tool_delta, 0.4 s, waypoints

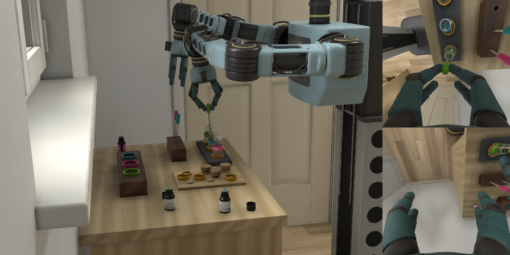R -60 321 1818, -17 99 -1, 7 0 -100, 112, tips 19 -66 131, 19 66 131, -19 66 131, -19 -66 131. L 41 384 1677, 12 99 7, -99 12 -1, 6, tips 19 10 131, 19 -12 132, -19 -24 131, -19 24 131. Base. Camera 522, -1 26 96, 100 3 0

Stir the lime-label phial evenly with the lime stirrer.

R501499499500500500500 L502497501503509499494t500490495i500517492m500500500r500500500 B500500500
